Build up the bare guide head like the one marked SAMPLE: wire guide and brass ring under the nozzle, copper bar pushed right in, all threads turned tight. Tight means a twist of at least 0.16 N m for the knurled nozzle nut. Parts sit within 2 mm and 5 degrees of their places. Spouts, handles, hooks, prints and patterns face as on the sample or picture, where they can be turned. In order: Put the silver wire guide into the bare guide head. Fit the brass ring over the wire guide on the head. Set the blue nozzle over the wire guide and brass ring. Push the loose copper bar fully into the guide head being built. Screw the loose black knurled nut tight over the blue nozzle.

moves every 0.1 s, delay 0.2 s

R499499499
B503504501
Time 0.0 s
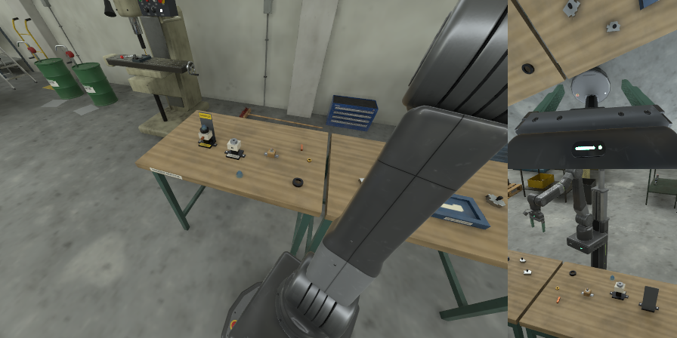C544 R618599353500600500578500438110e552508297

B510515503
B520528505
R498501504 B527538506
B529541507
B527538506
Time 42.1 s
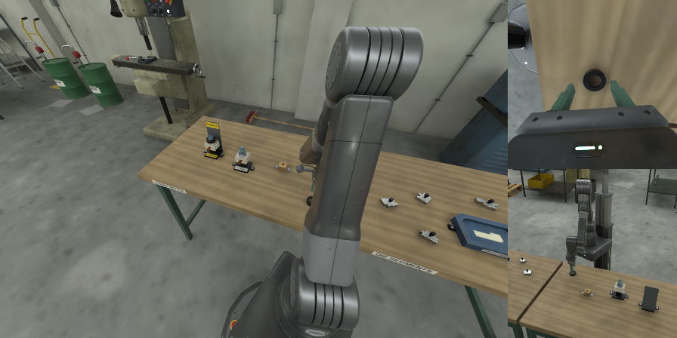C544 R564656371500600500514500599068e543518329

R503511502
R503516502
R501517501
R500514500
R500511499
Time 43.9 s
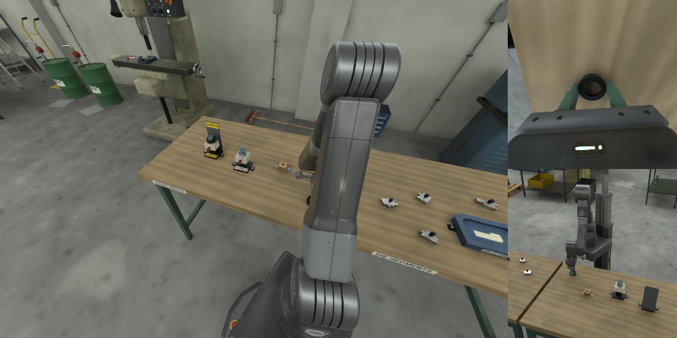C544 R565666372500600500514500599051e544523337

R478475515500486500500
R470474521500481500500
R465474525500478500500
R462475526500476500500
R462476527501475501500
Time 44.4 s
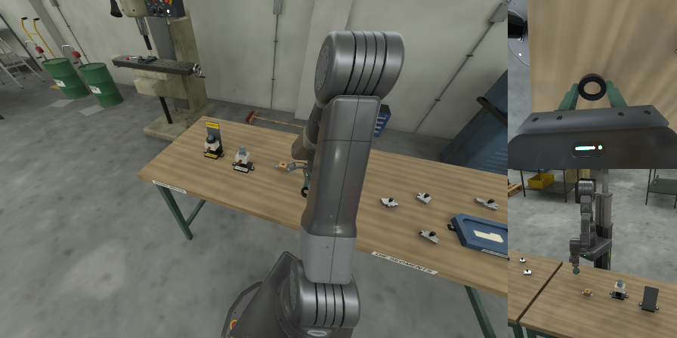C544 R554654380500600500490500599051e536518330

R462477527501475501500
R462478527500475500500
R462479527500475500500
R462480528500475501500
R462480528500475501500
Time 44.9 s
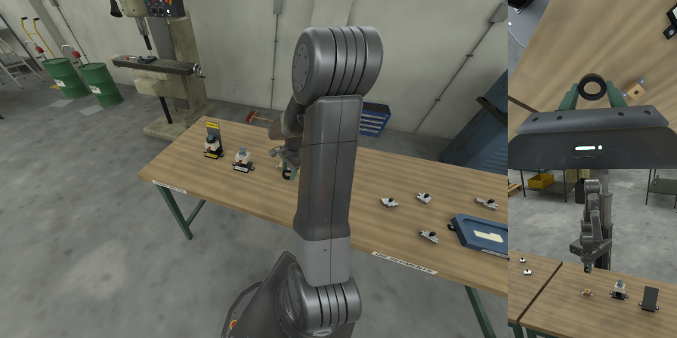C544 R533641395501600500446501584051e527518329

R461481527500475500500
R461482527501474500500
R460483528501474501500
R460484529500474501500
R460486529500474500500
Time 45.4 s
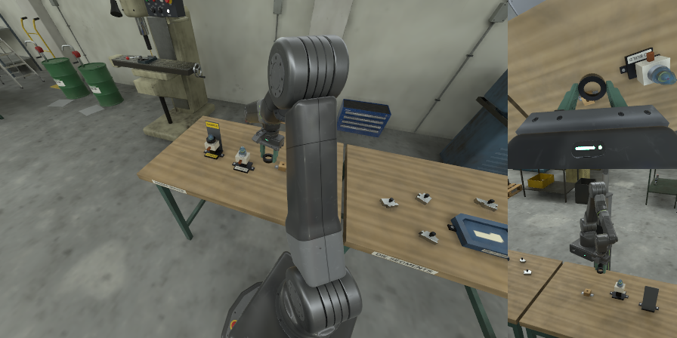C544 R512632410501600500413501549051e518523334

R461489528500475500500
R463493526500476501500
R469501522501479501500
R477509516501484500500
R487517509500492500500
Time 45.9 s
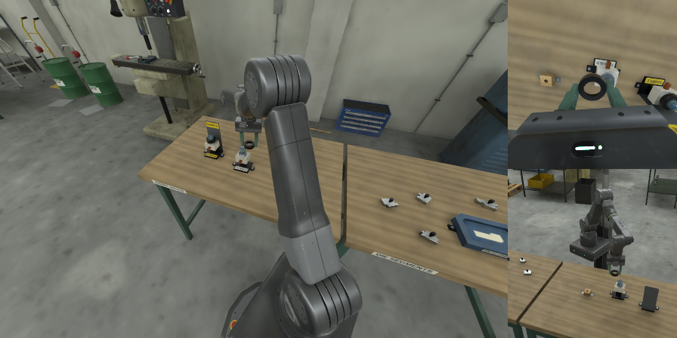C544 R491626426500600499400500504051e508532343

R496521503500497501500
R500520500
R501514499
R500507498
hold
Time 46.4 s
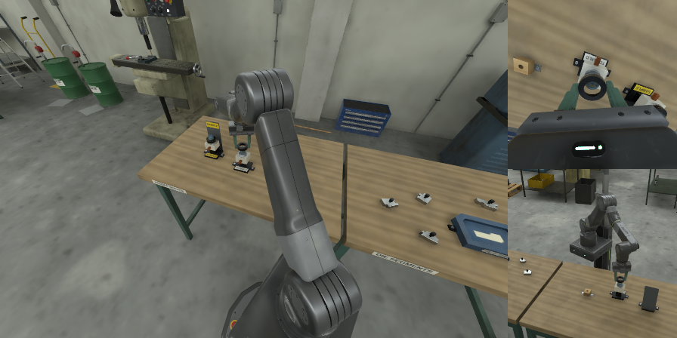C544 R486636429500600500400500492051e505538348

hold
R501499499
hold
R500501499
R500503499
R500504498
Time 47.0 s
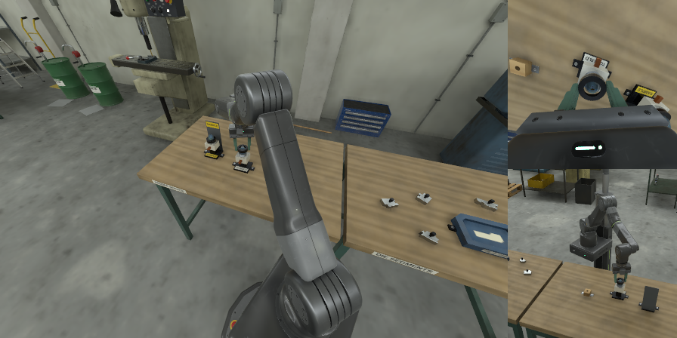C544 R486637429500600500400500492051e505538348

R501504498
R501503499
R500504499
R500504499
R500503499
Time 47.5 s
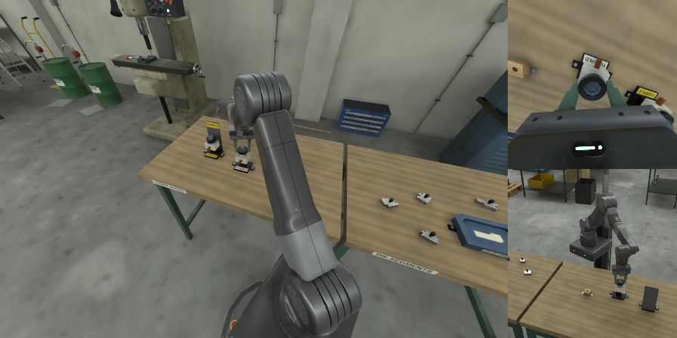C544 R486640429500600500400500492051e504539349

R501503499
R501503499
R501503499
R501499499
hold
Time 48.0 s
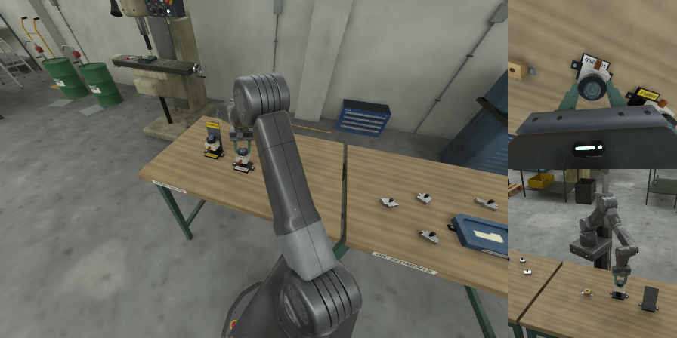C544 R486642430500600500400500492051e504540350

hold
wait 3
R501499499500522500500
R501499499500545500500
R501499499500553500500
R500499499500554500500
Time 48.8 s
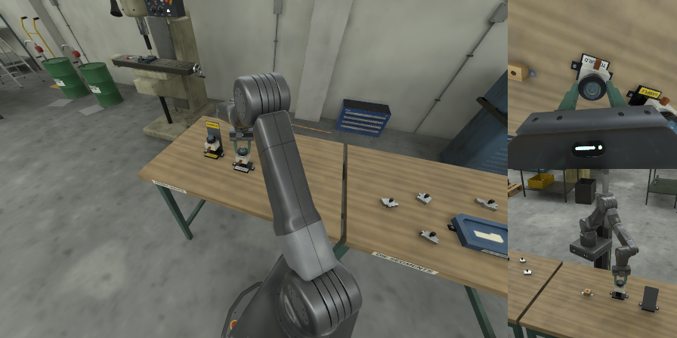C544 R486642429500600500401500515051e504539349

R500499499500554500500
R500499499500554500500
R500499499500554500500
R500499499500554500500
R500499499500554500500
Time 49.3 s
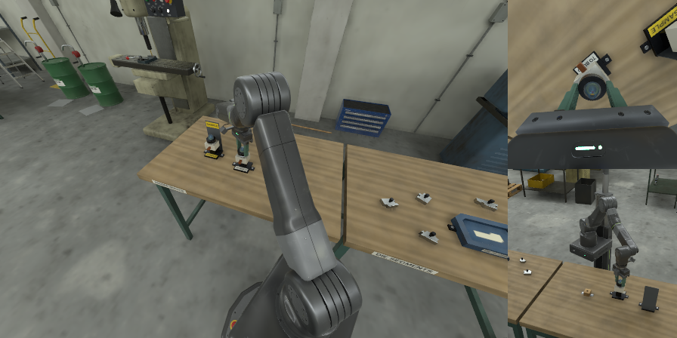C544 R486642429500600500451500587051e504539349

R500499500500554500500
R500499500500553500500
R500499500500553500500
R500498500500554500500
R500498500500554500500
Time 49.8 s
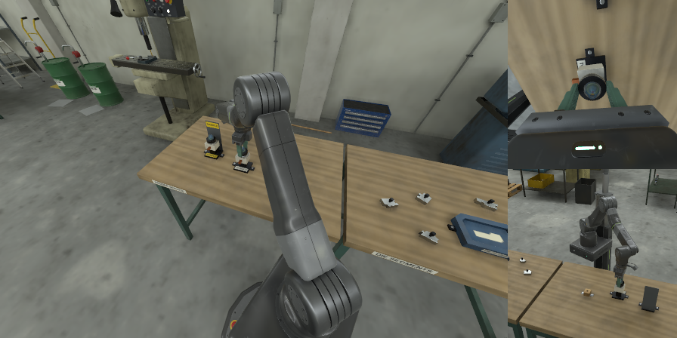C544 R486642429500600500555500583051e504539349

R500498500500554500500
R500498500500554500500
R500498500500554500500
R501498500501554500500
R501498500501554500500
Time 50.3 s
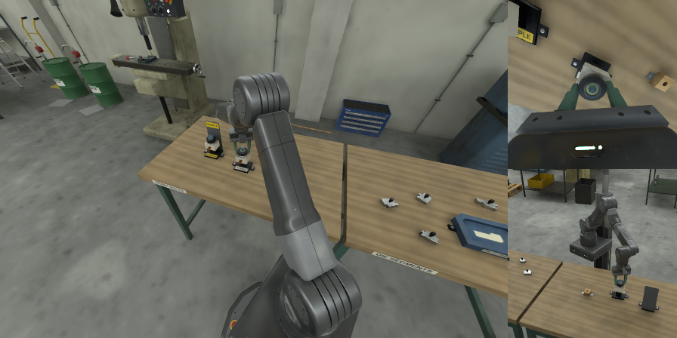C544 R486642429500600499600500497051e504539349

R501498500501554500500
R501498500501554500500
R501498500500554500500
R501498500500554500500
R501498500501554500500
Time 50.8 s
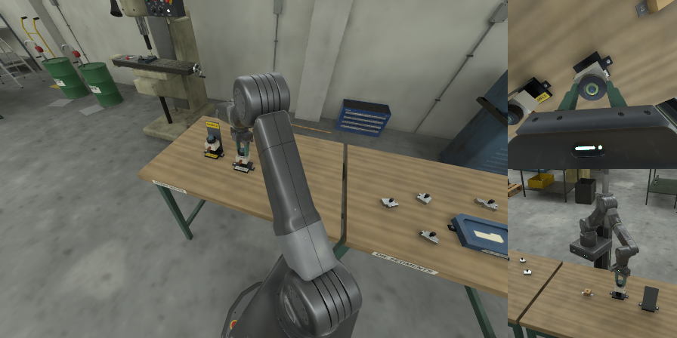C544 R486642429500600500551500414051e504539349

R501498500500554500500
R501498500500550500500
R502498500500531500500
R501498499500511500500
hold
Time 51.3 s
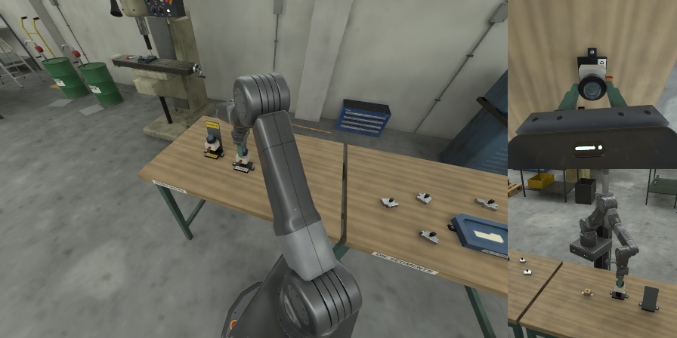C544 R486642429500600500460500408051e504539349

hold
R501498499500500499513
hold
R501498499500499500500
R501499499500495500500
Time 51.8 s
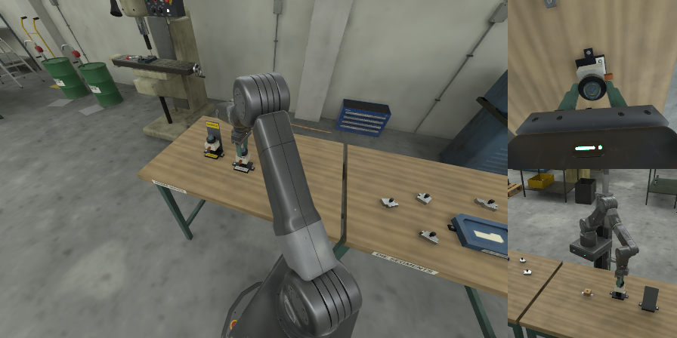C544 R486642429500600500457500410059e504540349

R501500499500477500500
R500500499500458500500
R500499498500448500500
R500499498500446500500
R501499499500446500500
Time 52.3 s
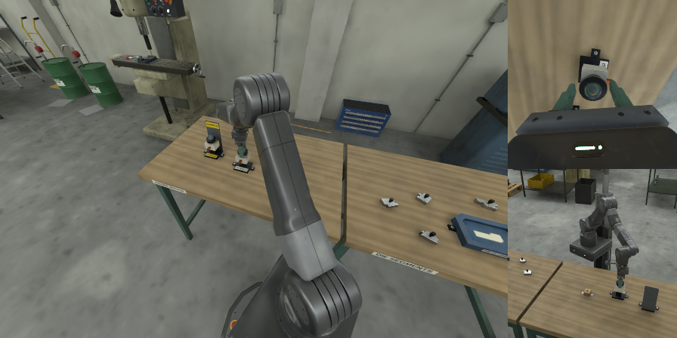C544 R486642429500600500498500400064e504540349

R501499499500446500500
R500499499500446500500
R500499499500446500500
R500499499500446500500
R500499499500447500500
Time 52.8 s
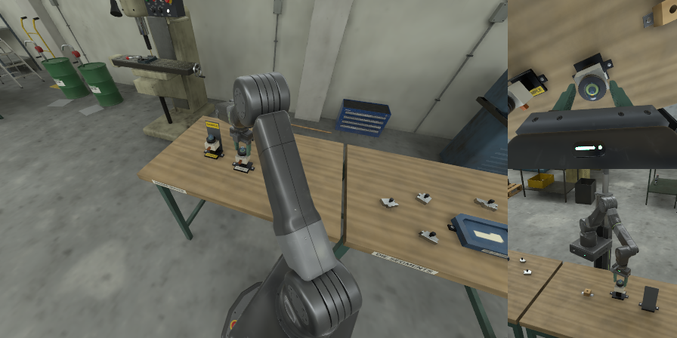C544 R486642429500600500589500454064e504539349

R500499499500447500500
R501499499500446500500
R501499499500446500500
R500499499500446500500
R500499499500446500500
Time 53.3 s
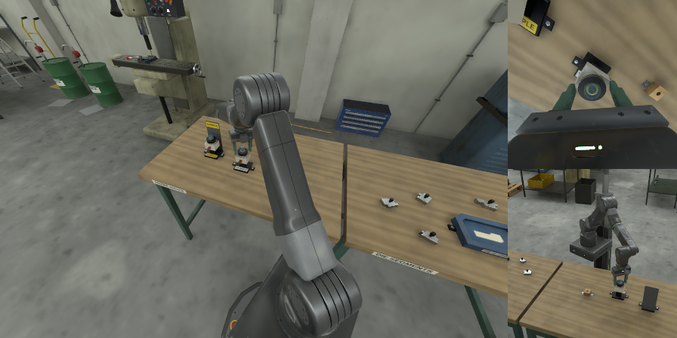C544 R486642429500600500586500550064e504539349

R500499499500446500500
R501499499500446500500
R501499499500446500500
R500499499500447500500
R500499499500447500500
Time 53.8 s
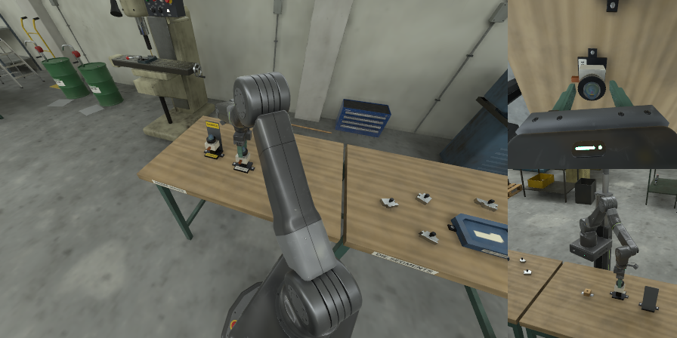C544 R486642429500600500503500600064e504539349

R500499498500446500500
R501499498500446500500
R501499499500446500500
R500499499500446500500
R500499499500446500500
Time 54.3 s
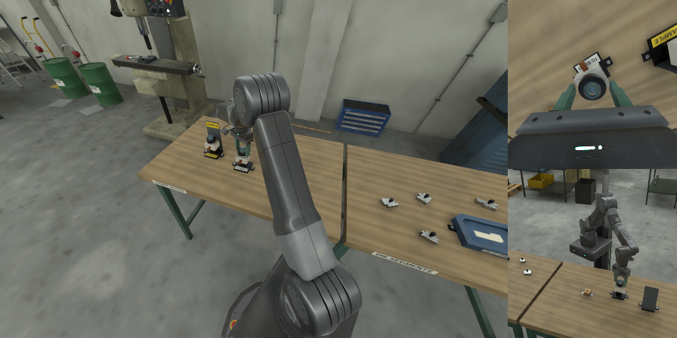C544 R486642429500600500417500556064e504539349

R500499499500450500500
R501499499500469500500
R501500499500489500500
hold
R500499499
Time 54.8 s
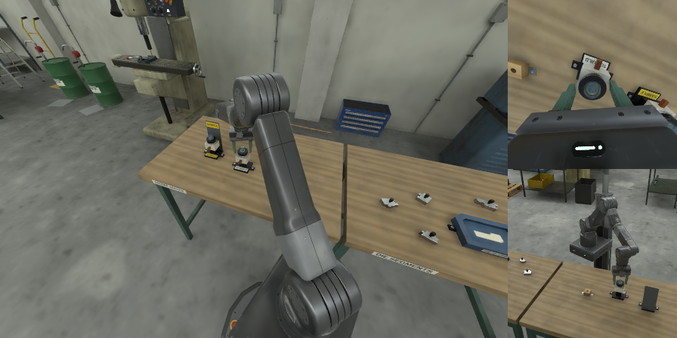C544 R486642429501600500400501491064e504540349

R500499499501500501460
R500499498501500501460
R501499498500500500460
hold
R500499500500500500460
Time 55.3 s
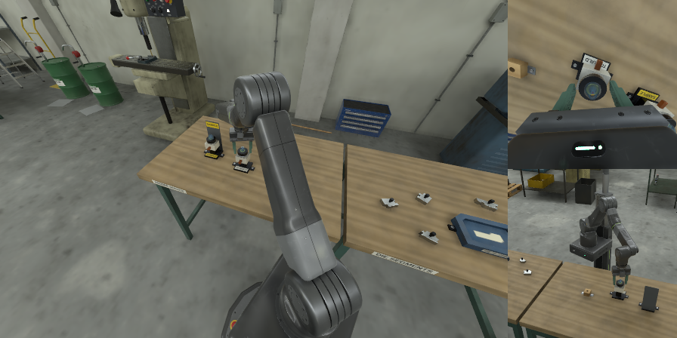C544 R486642429500600500400500491064e504539349

R501499500500500500490
R501499500500504500490
R501499500500523500490
R501499500500543500500
R501499500500552500500
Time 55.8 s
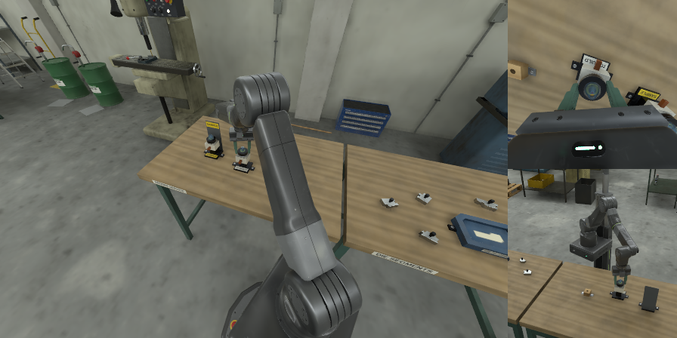C544 R486642429500600500400500505051e504539349

R501499500500554500500
R501499500500554500500
R501499500500555500500
R501499500500555499500
R501499500500554499500
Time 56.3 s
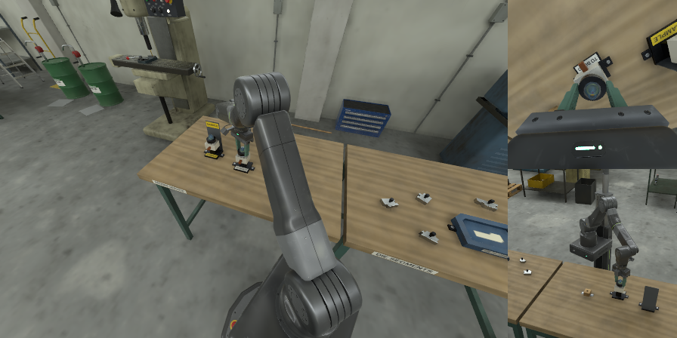C544 R486642429500600500449500586051e504539349

R501499500500554500500
R501499500500555500500
R501498500500555500500
R501498500500555500500
R501498500500555500500
